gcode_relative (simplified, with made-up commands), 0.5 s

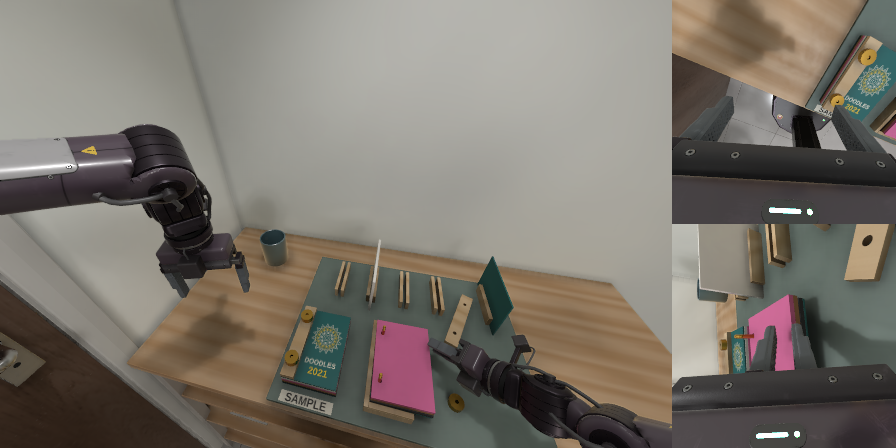R 399 -276 86, 75 42 -52, -22 -58 -78, 16. L 481 198 264, 0 0 -100, 0 -100 0, 110. Base. Camera 141 -11 659, 80 -9 -60, -11 -99 0

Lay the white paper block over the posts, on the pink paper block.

T1 G91 G1 X45.9 Y6.2 Z57.3 A-18.3 B6.0 C-0.5 S40.3
T2 G91 G1 X-0.5 Y0.2 Z0.2
